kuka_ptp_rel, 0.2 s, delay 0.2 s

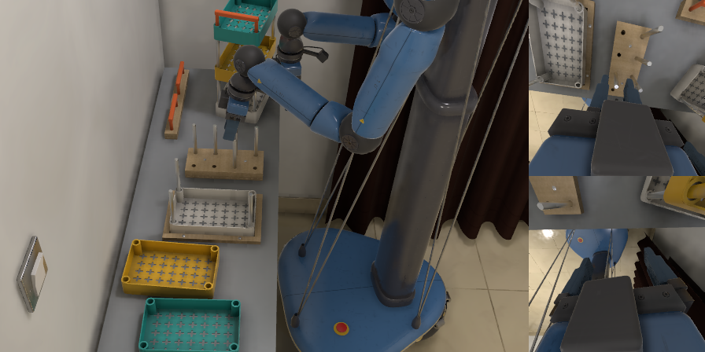R joints -2 -33 134 0 -101 2, 229 -210 161, 0 0 -100, 0 -100 0, 94. L joints -46 7 99 -7 -95 34, 403 -75 161, 21 -3 -98, -17 -98 0, 30. Torso joints 781. Base. Camera 532 1216 1264, -12 -71 -70, -99 14 3

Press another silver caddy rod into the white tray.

R: PTP_REL {A1 -0.08, A2 -0.11, A3 0.08, A4 -0.01, A5 0.07, A6 0.08}
L: PTP_REL {A1 -0.22, A2 -0.13, A3 -3.90, A4 -0.08, A5 4.01, A6 0.72}
